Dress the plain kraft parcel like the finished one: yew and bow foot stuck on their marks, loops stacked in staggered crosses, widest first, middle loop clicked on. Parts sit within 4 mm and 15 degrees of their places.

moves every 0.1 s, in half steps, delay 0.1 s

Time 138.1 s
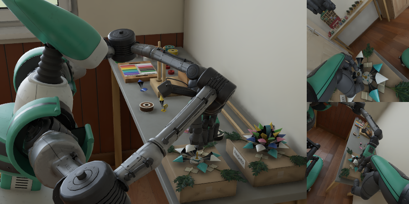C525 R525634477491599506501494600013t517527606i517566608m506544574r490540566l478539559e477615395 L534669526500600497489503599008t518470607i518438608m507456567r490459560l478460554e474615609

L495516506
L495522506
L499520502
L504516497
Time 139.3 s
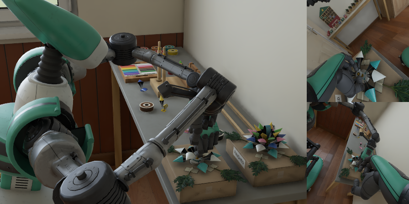C525 R525634477491599506501494600013t517527606i517566608m506544574r490540566l478539559e477615395 L535676527500600497489503599008t518470607i518438608m507456567r490459560l478460554e475619609

hold
L498510499503502499500e502496496
L498518499504504500500i500503499e506500492
L500514500t500499500i500501500e502500496
Lt500501500i500499500
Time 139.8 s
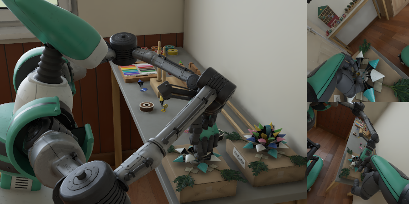C525 R525634477491599506501494600013t517527606i517566608m506544574r490540566l478539559e477615395 L535678527500600499491501600008t518470607i518438608m507456567r490459560l478460554e475619608

Lt500502500i500498500
Lt500503500i500497500
Lt500502500i500496500m500500503r500500502l500500502
Lm500500505r500501504l500500503
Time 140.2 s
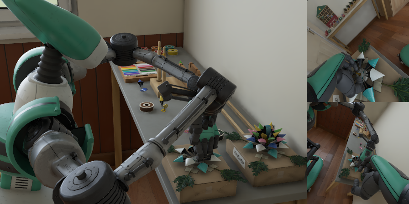C525 R525634477491599506501494600013t517527606i517566608m506544574r490540566l478539559e477615395 L535679527500600499491501600011t518472607i518436608m507456568r490459560l478460554e475619608

Lm500500505r500501505
Lr500501503l500500502
Lm500500502r500500502
Ll500500501
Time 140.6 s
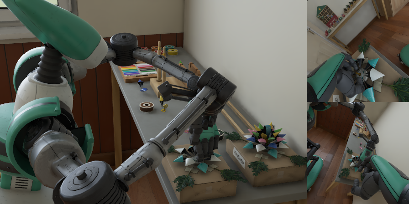C525 R525634477491599506501494600013t517527606i517566608m506544574r490540566l478539559e477615395 L535679527500600499491501600013t518473607i518433608m507456574r490460565l478460558e475619608

Ll501501502
hold
L498498499
L498486499
L500472500
L500458500
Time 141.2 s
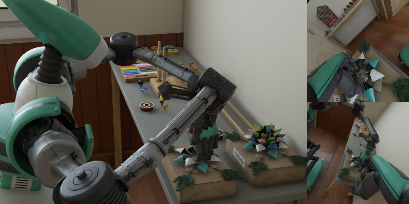C525 R525634477491599506501494600013t517527606i517566608m506544574r490540566l478539559e477615395 L535676527500600499491501600013t518473607i518433608m507456574r490460566l479461559e475618608

L500450500
L498448499
L500452500e496478498
L500472500e496482498
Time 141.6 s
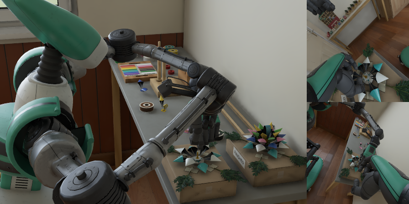C525 R525634477491599506501494600013t517527606i517566608m506544574r490540566l478539559e477615395 L535667526501600499491501600013t518473607i518433608m507456574r490460566l479461559e475615608

hold
hold
hold
Li499500500
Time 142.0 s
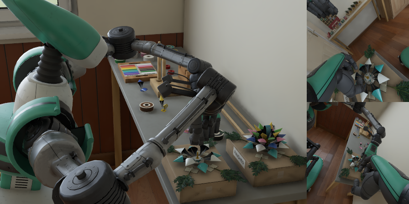C525 R525634477491599506501494600013t517527606i517566608m506544574r490540566l478539559e477615395 L535665527500600499491501600013t518473607i518433608m507456574r490460566l479461559e474613608

Lt500502504i499497506m499500505
Lt500512513i500484515m499495523
Lt499526517i501470516m498472544
Lt498533511i503468507m497449542
Lt498526503i506482501m498449525
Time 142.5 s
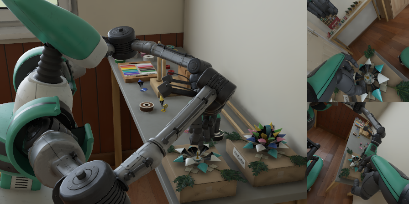C525 R525634477491599506501494600013t517527606i517566608m506544574r490540566l478539559e477615395 L535665527500600499491501600052t517492623i518408626m503441611r490460566l479461559e474613608

Lt498514499i506491499m503468506
Lm503483500
hold
L497498505t500497501i500503501m501504500
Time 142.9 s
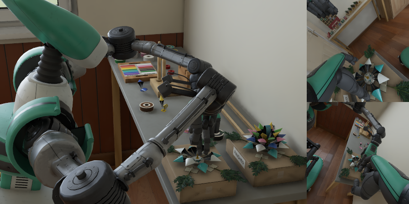C525 R525634477491599506501494600013t517527606i517566608m506544574r490540566l478539559e477615395 L535665527500600499491501600096t515512623i524396625m506396625r490460566l479461559e474613608

L491496529t500492501i500509501m500512500
L483496558t500486501i500511500m500512500
L475494590t500487500i500509499m500512500e449504560
L471492608t500489500i500509499m500512500e438504566
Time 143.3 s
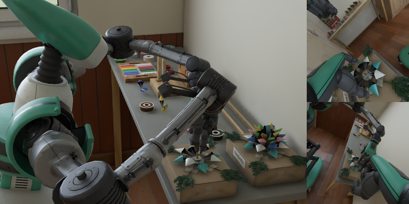C525 R525634477491599506501494600013t517527606i517566608m506544574r490540566l478539559e477615395 L532664534500600499491502600079t515500625i524407626m506407625r490460566l479461559e468614616

L467492620t500489500i500512500m500512500e429506566
L466492623t500486500i500513500m500512500e428508559
L465492625t500488500i500512500m500512500e426514553
L464492622504500500500t500490500i500512500m500512500e428512545
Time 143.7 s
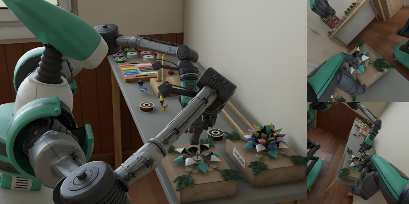C525 R525634477491599506501494600013t517527606i517566608m506544574r490540566l478539559e477615395 L525663559501600498491502600049t515485625i524421625m506422625r490460566l479461559e453616628

L465496621522498500500t500491500i500512500m500511500e439494531
L466496619540496499500t500491500i500505500m500505500
L465496616552494498500t500497500i500505500m500503500
L465502616555494497500t500496500
